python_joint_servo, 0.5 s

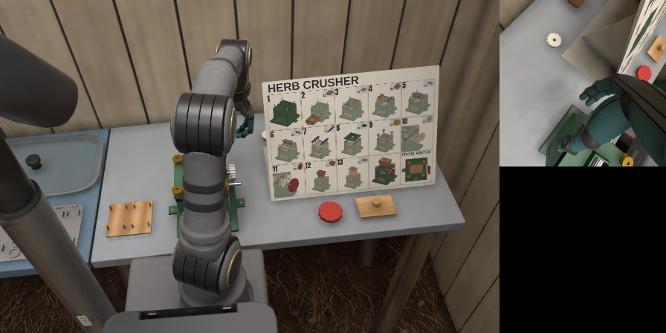R joints 24 11 15 103 -1 65 85, 454 -39 180, 8 62 -78, -5 -78 -63, 63, tips 13 1 105, 18 77 106, 4 77 105. Torso joints 531. Base. Camera -373 -85 956, 66 0 -75, -6 -100 -5
arm.servo_j([0.428, 0.186, 0.257, 1.798, -0.014, 1.136, 1.492])
arm.gripper.move(0.063)
arm.move_thumb(0.013, 0.001, 0.105)
arm.move_index(0.018, 0.077, 0.106)
arm.move_middle(0.004, 0.077, 0.105)
torso.move(0.531)
base.move(0.000, 0.000, 0.000)

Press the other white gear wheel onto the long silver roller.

arm.servo_j([0.148, 0.640, 0.196, 1.410, -0.853, 1.145, 1.786])
arm.gripper.move(0.064)
arm.move_thumb(0.013, 0.001, 0.104)
arm.move_middle(0.003, 0.078, 0.105)
